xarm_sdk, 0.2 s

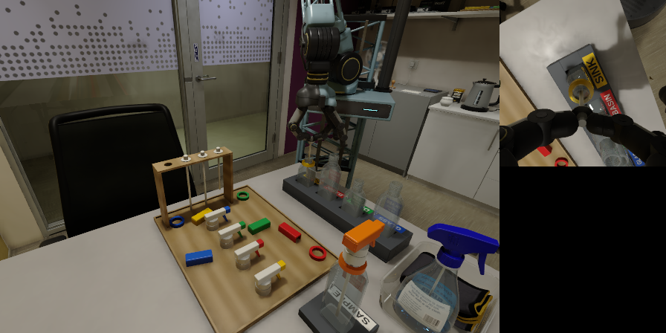R 538 -44 206, -1 4 -100, -40 91 4, 7, tips 0 -17 157, 30 95 176, 0 13 160, -30 95 176. Base. Camera 1329 19 508, -84 -29 -47, -33 94 2
arm.set_servo_cartesian([537.8, -43.5, 205.7, 177.6, 0.4, -156.2])
arm.set_gripper_position(37)
arm.move_thumb(0.0, -16.7, 157.1)
arm.move_index(30.3, 94.9, 176.1)
arm.move_middle(0.0, 13.2, 159.7)
arm.move_ring(-30.3, 94.8, 176.1)
base.move(0.0, 0.0, 0.0)

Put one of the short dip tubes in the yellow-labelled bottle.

arm.set_servo_cartesian([537.0, -43.9, 172.6, 177.8, 0.6, -156.1])
arm.set_gripper_position(0)
arm.move_thumb(0.0, -12.0, 154.9)
arm.move_index(30.3, 94.5, 176.2)
arm.move_middle(0.0, 5.4, 156.1)
arm.move_ring(-30.3, 94.4, 176.2)
